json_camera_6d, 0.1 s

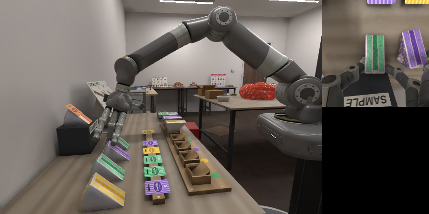R -198 109 656, -24 97 7, 7 9 -99, 45, tips 0 -38 176, 30 117 163, 0 31 178, -30 121 160. Base. Camera 1071, -1 -98 -19
{"arm": {"position": [-0.198, 0.109, 0.656], "rotation": [0.968, 0.235, 0.085, 0.066, 0.088, -0.994], "gripper": 0.045, "thumb": [0.000, -0.038, 0.176], "index": [0.030, 0.117, 0.163], "middle": [0.000, 0.031, 0.178], "ring": [-0.030, 0.121, 0.160]}, "base": [0.000, 0.000, 0.000]}

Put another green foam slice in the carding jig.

{"arm": {"position": [-0.190, 0.102, 0.656], "rotation": [0.976, 0.203, 0.085, 0.067, 0.091, -0.994], "gripper": 0.028, "thumb": [0.000, -0.034, 0.175], "index": [0.030, 0.116, 0.165], "middle": [0.000, 0.025, 0.176], "ring": [-0.030, 0.114, 0.165]}, "base": [0.000, 0.000, 0.000]}
